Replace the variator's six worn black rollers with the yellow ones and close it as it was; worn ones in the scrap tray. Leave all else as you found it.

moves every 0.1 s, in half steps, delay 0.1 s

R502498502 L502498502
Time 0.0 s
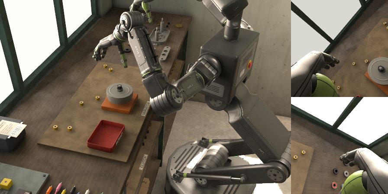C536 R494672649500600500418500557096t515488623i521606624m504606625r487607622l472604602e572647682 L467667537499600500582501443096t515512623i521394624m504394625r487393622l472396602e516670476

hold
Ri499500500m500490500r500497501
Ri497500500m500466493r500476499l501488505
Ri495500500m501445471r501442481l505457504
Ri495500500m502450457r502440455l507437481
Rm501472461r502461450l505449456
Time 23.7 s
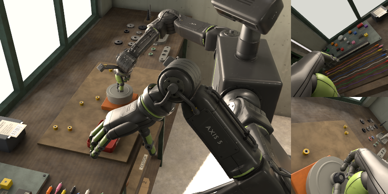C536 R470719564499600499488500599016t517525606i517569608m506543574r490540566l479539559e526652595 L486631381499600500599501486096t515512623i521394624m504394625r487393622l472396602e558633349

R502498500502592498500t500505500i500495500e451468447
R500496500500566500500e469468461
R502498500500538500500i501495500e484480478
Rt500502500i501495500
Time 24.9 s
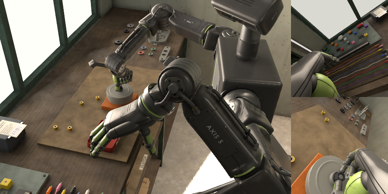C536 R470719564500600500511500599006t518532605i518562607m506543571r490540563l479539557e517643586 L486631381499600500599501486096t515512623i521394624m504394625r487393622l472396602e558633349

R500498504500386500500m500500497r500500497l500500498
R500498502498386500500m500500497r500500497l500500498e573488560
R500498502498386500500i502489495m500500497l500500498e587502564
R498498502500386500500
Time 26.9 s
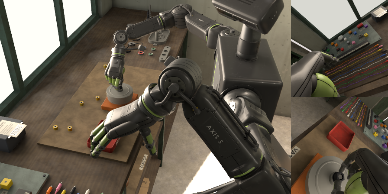C536 R469719564500600500485500401007t518532606i518561608m507545563r490543556l478541551e541650605 L486631381499600500599501486096t515512623i521394624m504394625r487393622l472396602e558633349

R502500498500384500500e411508432
R502500500500386500500
R502500500502384498500
R504500500502384498500e434496427
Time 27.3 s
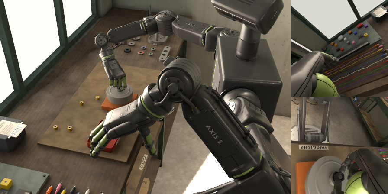C536 R469719563499600499564500424007t519532606i518562608m507545563r490543556l478541551e523653592 L486631381499600500599501486096t515512623i521394624m504394625r487393622l472396602e558633349

R504498500502386498500
R504498500502390500500t499507497i501492496
R502498502500412500500t500503499i501497499e481486474
R502498502502438500500t500499500i500501500
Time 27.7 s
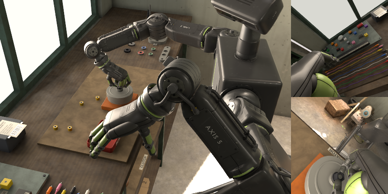C536 R470719563500600499600500495007t519532606i518562608m507545563r490543556l478541551e513652580 L486631381499600500599501486096t515512623i521394624m504394625r487393622l472396602e558633349

R502498502502468500500t500496501i500503500
R500498502502488500500t499494501i499505500
Rt499493501i499506499m500499505r500499502l501498502
Rt499497500m500498507r500498506l500498505
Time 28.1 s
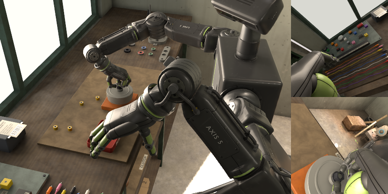C536 R470719563500600500599500516013t518527607i518566608m507545563r490543556l478541551e512650578 L486631381499600500599501486096t515512623i521394624m504394625r487393622l472396602e558633349

Rm500498508r500498504
Rt499501499m500500506r500497504
R504498502r500499505l500500502
Rm500501503
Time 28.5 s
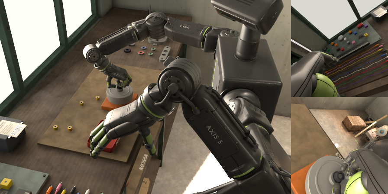C536 R470719563500600500599500516016t517525606i517569607m507543573r490540562l478539556e512650578 L486631381499600500599501486096t515512623i521394624m504394625r487393622l472396602e558633349

Ri500499500l501500502
Rr500500502
Rr500500501l501500502
Rl500500502
R502498502500508500500
R502500502500526500500
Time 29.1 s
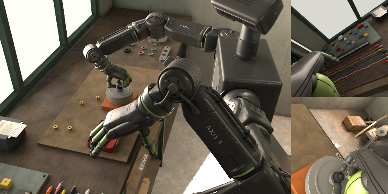C536 R470719563500600500599500516016t517525606i517568607m507544574r490540566l479539559e512650578 L486631381499600500599501486096t515512623i521394624m504394625r487393622l472396602e558633349

R502500502500552500500
R500500504500582502500e514508520
R500500504500602502500
R500498504500610502500
